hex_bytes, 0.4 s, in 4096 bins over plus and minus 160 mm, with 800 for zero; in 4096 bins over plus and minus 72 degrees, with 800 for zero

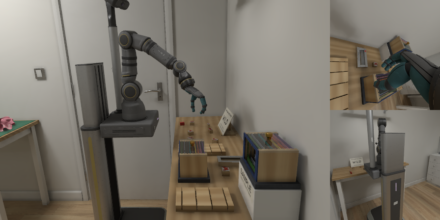R 139 259 997, -2 100 -3, 63 -1 -78, 40, tips 13 13 104, 20 65 105, 6 65 105. Base. Camera 1296, -1 24 97, 100 5 0

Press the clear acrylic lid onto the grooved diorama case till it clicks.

done
